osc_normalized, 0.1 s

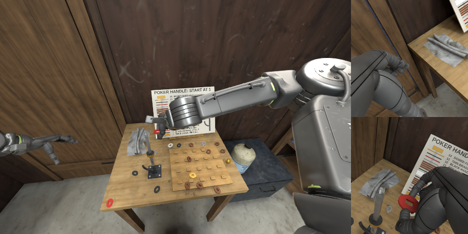R 459 -16 292, 3 36 -93, 100 -3 2, 12, tips 15 22 91, 15 55 92, 6 38 52, -9 36 47, -18 35 43. L 521 371 202, -9 -33 -94, -97 26 0, 81, tips 13 10 103, 18 -89 104, 3 -90 105, -11 -90 102, -24 -88 86. Base. Camera 138 -16 621, 76 -16 -62, -21 -98 0

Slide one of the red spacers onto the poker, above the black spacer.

[0.004, 0.028, -0.004, 0.000, 0.000, 0.000, 1.00, 0.000, 0.000, 0.000, 0.000, 0.000, 0.000, 0.000, 0.000, 0.000, 0.000, 0.000, 0.000, 0.000, 0.000, 0.000, -0.001, 0.002, 0.000, 0.000, 0.000, 0.000, -1.00, 0.000, 0.000, 0.000, 0.000, 0.000, 0.000, 0.000, 0.000, 0.000, 0.000, 0.000, 0.000, 0.000, 0.000, 0.000, 0.000, 0.000, 0.000]
